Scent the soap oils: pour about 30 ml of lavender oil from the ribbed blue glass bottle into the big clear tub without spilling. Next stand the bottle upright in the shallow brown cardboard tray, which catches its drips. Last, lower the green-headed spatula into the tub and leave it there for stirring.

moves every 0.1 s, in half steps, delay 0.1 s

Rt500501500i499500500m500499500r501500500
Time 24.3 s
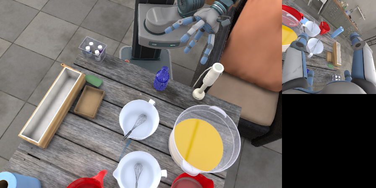C565 R553673384437550440429495570160t500407658i593500658m500593658r407500658e583647484

R496506500503498499500t500505500i495500500m500495500r505500500
R491516500508494497500
R486530503516490494500t500504500i496500500m500496500r504500500
R481544505522488490500t500504500i496500500m500496500r504500500
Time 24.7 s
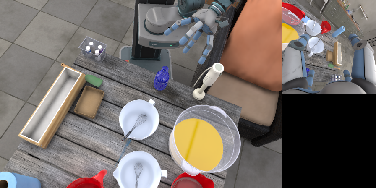C565 R552675384440553440427494568158t500412658i589500658m500589658r411500658e582647485

R474552504527484488500t500504500i496500500m500496500r504500500
R472556503530482487500t500502501i496500501m500496501r504500501
R472558503530482487500t500511502i482500503m500482503r518500503
R474558504530482487500t500504501i494500502m500494502r506500502
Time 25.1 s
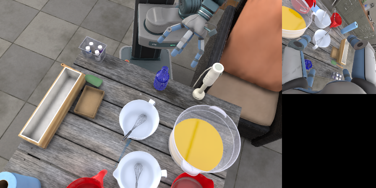C565 R548686385450567445420488559150t500415658i585500658m500585658r415500658e580647487

R472558505528482486500t500511501i484500502m500484502r516500502
R472560505528480486500t500495498i508500497m500508497r492500497
R473564508527480483500
R472566510525478483500
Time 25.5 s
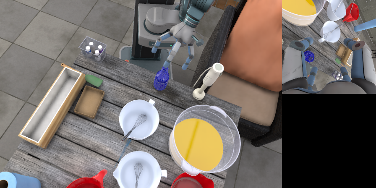C565 R542701387466584457410485542135t500421659i575500660m500575660r425500660e581647484

R473568512520476480500
R474570515517476477500
R476572520513476475500e481498453
R477572523507476473500i501500500m500501500r499500500
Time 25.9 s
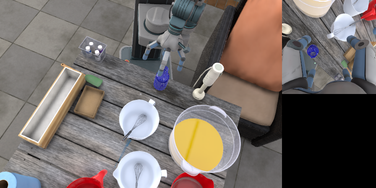C565 R536716390486593466403495525147t500417657i583500657m500583657r417500657e582647476

R481568529500478470500
R485564529494480469500e468502443
R489560530489480469500e461502439
R492552529487482470500e446502444
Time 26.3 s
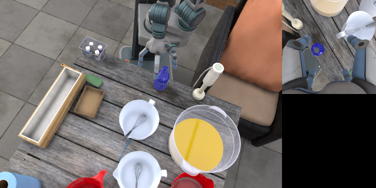C565 R534729395508594466401513511148t500417657i584500657m500584657r416500657e575647465

R494548530483486469500e434504452
R497544532480488470500e422508459
R498540530480490470500e413510464
R498538530480490472500e402510469
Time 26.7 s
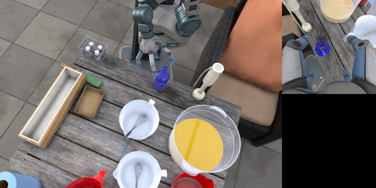C565 R533740403535582455407537495148t500417657i584500657m500584657r416500657e562648455

R498536530481490472500e400514480
R499532528483490475500e400520494
R501526522485492480500e418520504
R500520515491496485500e440518507
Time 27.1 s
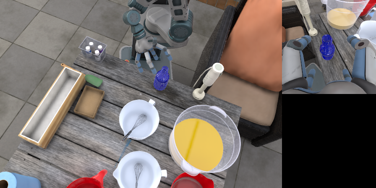C565 R533747408553566447416552482148t500417657i584500657m500584657r416500657e541651451

R500512509495498491500e467512505
hold
hold
R501502498
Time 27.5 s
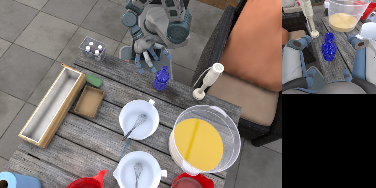C565 R534749410557561445420556479148t500417657i584500657m500584657r416500657e533654453

R508510492497500497500
R518520484493500491500
R526530476489500486500
R530534472485500485500
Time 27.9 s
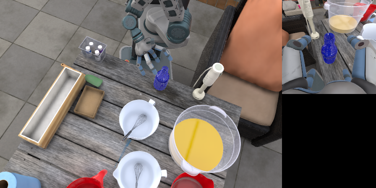C565 R536752407559557443422558477148t500417657i584500657m500584657r416500657e529656453

R529532473487500486500
R523526477488500488500
R519522482491500492500
R515518485492500492500
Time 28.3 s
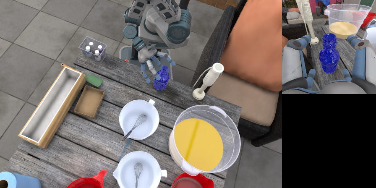C565 R542758402565544438429563470148t500417657i584500657m500584657r416500657e517665454

R514518487494500493500
R514516489494500493500
hold
R503502499
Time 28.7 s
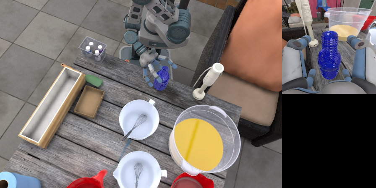C565 R545761399567538436432566467148t500417657i584500657m500584657r416500657e510672454

hold
hold
Rt500506500i494500500m500494500r506500500
Rt500512500i488500500m500488500r512500500
Rt500512500i488500500m500488500r512500500
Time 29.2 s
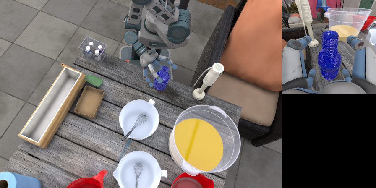C565 R545761399567538436432565467141t500420658i581500657m500581657r419500657e510672454

Rt500512500i488500500m500488500r512500500
Rt500512500i488500500m500488500r512500500
Rt500512500i488500500m500488500r512500500
Rt500512500i488500500m500488500r512500500
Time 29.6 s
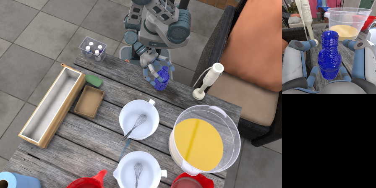C565 R545761399567538436432566467110t500437658i566500657m500566657r434500657e510672454

Rt500512500i488500500m500488500r512500500
Rt500512500i488500500m500502500r499500500
Rt500512500i488500500r499500500
Rt500512500i488500500
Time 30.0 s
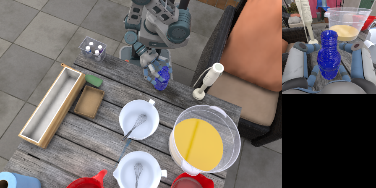C565 R545761399567538436432566467091t500450658i553500657m500560658r440500658e510672454

Rt500512500i488500500
Rt500505500i488500500
Rt500504499i494500499m500492500r507500500
Rt500514495i480500493m500476498r523500497
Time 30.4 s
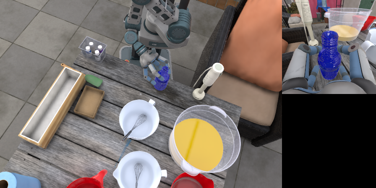C565 R545761399567538436432565467083t500461658i542500658m500563657r439500658e510672454

Rt500523490i467500485m500462492r537500491
Rt500526488i463500482m500459490r540500489
Rt500524489r538500490
Rt500524490i464500483
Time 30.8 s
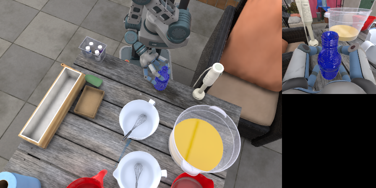C565 R545761399567538436432565467078t500463656i540500657m500559657r444500657e510672454

Rt500523491
hold
R501500498
R502484490
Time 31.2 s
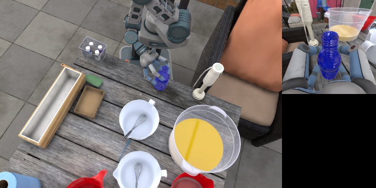C565 R545761399567538436432565467078t500463656i540500657m500559657r444500657e511672454

R506464481
R512440468500502504500
R512422457502502510500e585438476
R510412448505504519500e621432476
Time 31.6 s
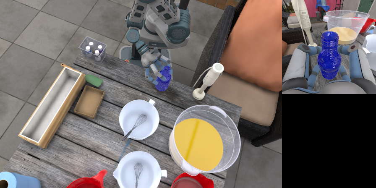C565 R547752394565541436430564469078t500463656i540500657m500559657r444500657e515665451

R510408441508506527500e642434485
R506410435508508532500i465499484m501460490r538499490e647442494
R506410435509508534500i465499484m501460490r538499490e638456503
R505416428508508536500i465499484m501460490r538499490
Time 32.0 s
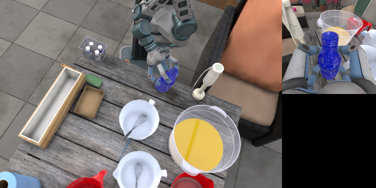C565 R548736383555555438419553475078t500463656i540500657m500559657r444500657e544651447

R508420421505508535500i465499484m501460490r538498490
R511426413501506533500i465499484m501460490r538498490
R512434407498506530500i465498484m501460490r538498490
R516444402494504528500i465498484m501460490r538498490
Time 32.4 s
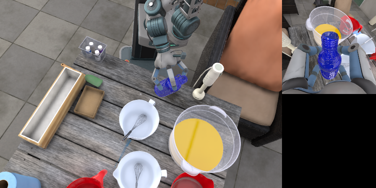C565 R550718364534572439406529482078t500463656i540500657m500559658r444500657e565647450

R519452397493502525500i465498484m501460490r538498490
R522462394490500522500i465498484m501460490r538498490
R523472392487500520500i465498484m501460490r538498490
R525478393486498522500i465498484m501460490r538498490
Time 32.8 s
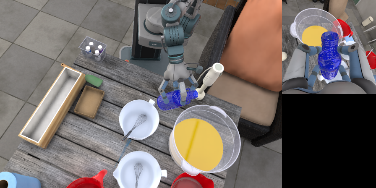C565 R554710342521574436402512482078t500463656i540500657m500559658r444500657e566647447

R524484395487498525500i465498484m502460490r538498490
R522494403488498532500i465498484m502460490r538498490
R521502416490498537500i465498484m502460490r538497490
R516510437491498540500i465498484m502460490r538497490
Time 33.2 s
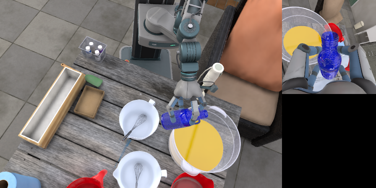C565 R558707322511572432402495480077t500463656i540500657m500559658r444500657e566650436

R509516458493498541500i465498484m502460490r538497490
R505522478498500540500i465497484m502461490r538497490
R504526491498500540500t500522492i465497484m502461490r538497490
R502532496500500541500i465497484m502461490r538497490
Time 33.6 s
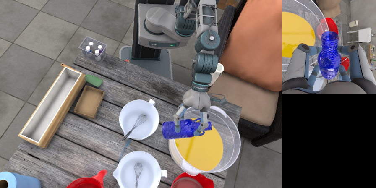C565 R562711312490570429409464478077t500463656i540500657m500559658r444500657e572653430

R498532499500500541500i465497484m502461490r538497490
R498530499500502539500i465497484m502461490r538497490
R499528502502502536500i465497484m502461490r538497490
R497520501501500529500i465497484m502461490r538497490
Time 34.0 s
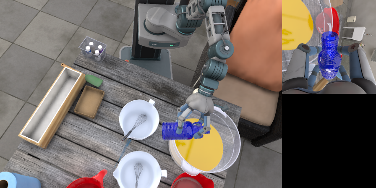C565 R562718312471564429422441478077t500463656i540500657m500559658r444500657e579656427

R497514501500500520500i465497484m502461490r538497490
R497506503500500511500i465497484m502461490r538496490
Ri465497484m502461490r538496490
Ri465497484m502461490r538496490
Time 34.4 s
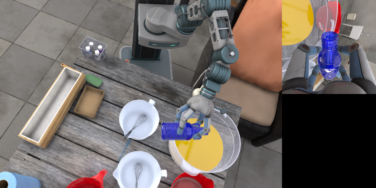C565 R561720312464561429430432478077t500463656i540500657m500559658r444500657e582659425

R499498502501502503500i465497484m502461490r538496490
R500498500i465497484m502461490r538496490
Ri465497484m502461490r538496490
Ri465496484m502461490r538496490
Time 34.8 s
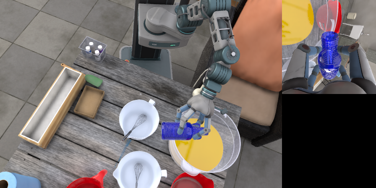C565 R562720312463561430430432478077t500463656i540500657m500559658r444500657e583659424

Ri465496484m502461490r538496490
Ri465496484m502462490r537496490
Ri465496484m502462490r537496490
Ri465496483m502462490r537496490
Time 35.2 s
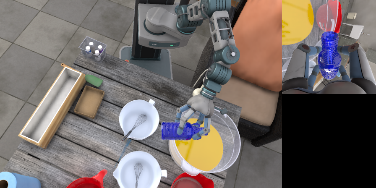C565 R561720312463561430430432478077t500463656i540500657m500559657r444500657e583659424

Ri464496483m502462490r537496490
Ri465496483m502462490r537496490
Ri465496483m502462490r537496490
Ri465496483m503462490r537496490
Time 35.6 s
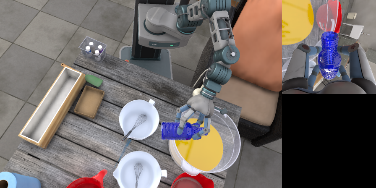C565 R561720312463561430430432478077t500463656i540500657m500559657r444500657e583659424

Ri465496484m503462490r537496490
Ri465496484m503462490r537496490
Ri465496484m503462491r537495490
Ri465496483m503462490r537495490
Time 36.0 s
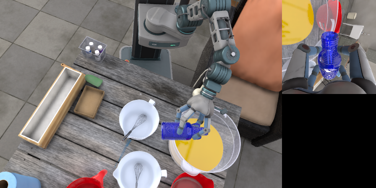C565 R561720312463561430430432478077t500463656i540500657m500559657r444500657e583659424

Ri465496483m503463490r537495490
Ri465496483m503463490r537495490
Ri465496484m503463491r537495490
Ri465496484m503463491r537495490
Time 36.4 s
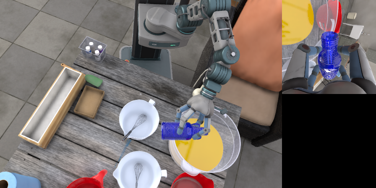C565 R561720312463561430430432478077t500463656i540500657m500559657r444500657e583659424

Ri465496484m503463491r537495490
Ri465495484m503463491r537495490
Rt500521492i465495484m503463491r537495490
Ri465495484m503463491r537495490
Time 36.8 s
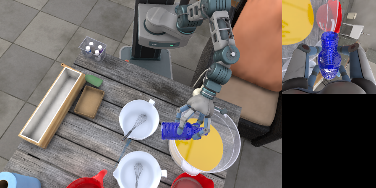C565 R561720312463561430430432478077t500463656i540500657m500559657r444500657e583659424

Ri465495484m503463491r537495491
R499502502500500504500i465495484m503463491r537495491
R501508503500500511500i465495484m503463491r537495490
R504510502500500515500i465495484m503464491r537495490
